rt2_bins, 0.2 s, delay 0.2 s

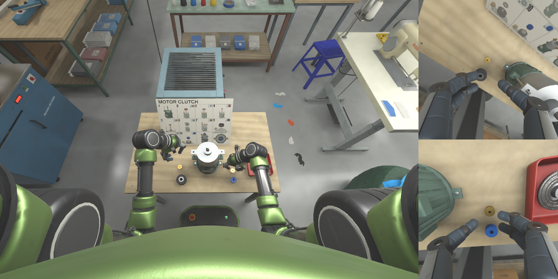R 380 -134 809, -1 0 -100, 1 -100 0, 34, tips 0 -26 145, 12 25 146, -12 25 146. L 404 168 949, 0 1 -100, 51 -86 -1, 33, tips 0 26 145, 12 -25 147, -12 -25 147. Base. Head 0 63. Camera 95 0 1714, 45 0 -89, 0 -100 0

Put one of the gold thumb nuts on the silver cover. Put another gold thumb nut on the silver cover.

0 128 128 128 128 128 128 185 128 128 128 128 128 128 128 128 128 129 128 94 127 127 128 187 128 128 128 128 128 128 128 128 128 128 128 128 128 128
